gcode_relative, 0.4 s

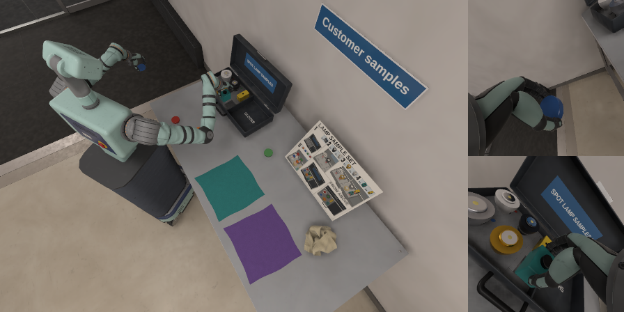R 566 -301 136, -1 0 -100, 90 -44 -1, 50, tips 14 8 104, 18 70 105, 3 71 105. L 480 252 171, 0 0 -100, -100 -1 0, 45, tips 12 -11 104, 17 -67 105, 3 -69 106. Base. Camera -217 -814 1207, 37 22 -90, 48 -88 -2

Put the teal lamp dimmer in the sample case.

T1 G91 G1 X13.6 Y-17.5 Z-44.8 A0.0 B0.0 C0.0 S35.3
T2 G91 G1 X0.1 Y-0.4 Z0.0 A0.0 B0.0 C0.0 S29.4
